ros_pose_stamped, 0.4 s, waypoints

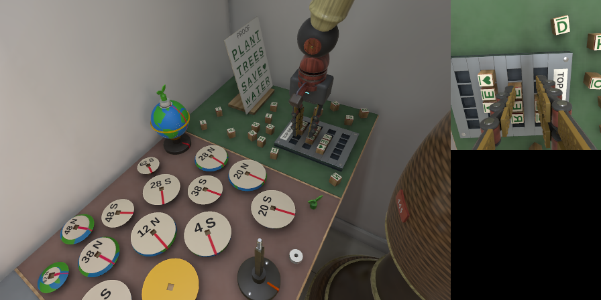R 380 -265 73, -3 -8 -100, 93 -37 0, 28. Base. Camera 438 338 602, 21 -66 -72, -97 -21 -8
pose: {position: {x: 0.3803, y: -0.2648, z: 0.0734}, orientation: {x: 0.827, y: 0.561, z: -0.038, w: 0.026}}
gripper: {position: 0.0281}
base: {forward: 0.0000, left: 0.0000, turn_left: 0.000}

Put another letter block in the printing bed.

pose: {position: {x: 0.5335, y: -0.3071, z: 0.0685}, orientation: {x: 0.822, y: 0.569, z: -0.001, w: -0.001}}
base: {forward: 0.0002, left: 0.0000, turn_left: 0.000}
